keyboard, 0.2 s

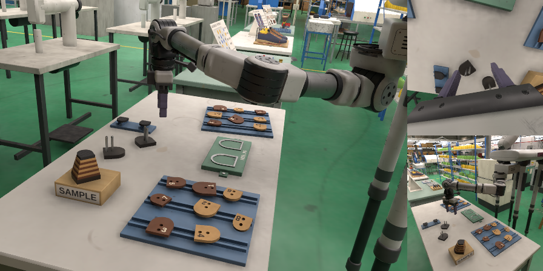R -96 357 1028, 1 100 1, 18 0 -98, 70. Base. Camera 494, 3 39 92, 100 -8 0

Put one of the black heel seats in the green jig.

> a44 f11 s19 q3
